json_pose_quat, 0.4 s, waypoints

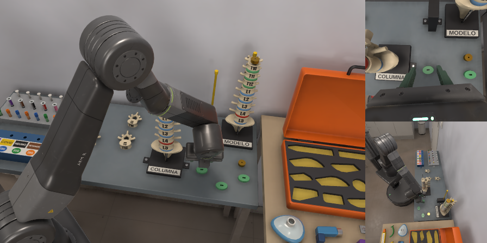R 588 -33 72, 29 31 -90, 74 -67 0, 54. Base. Camera 110 -445 903, 47 50 -72, 75 -66 3
{"arm": {"position": [0.588, -0.033, 0.072], "rotation": [0.087, -0.892, -0.396, -0.201], "gripper": 0.054}, "base": [0.000, 0.000, 0.000]}

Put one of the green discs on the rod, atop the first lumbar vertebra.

{"arm": {"position": [0.594, -0.035, 0.060], "rotation": [0.088, -0.893, -0.395, -0.198]}}
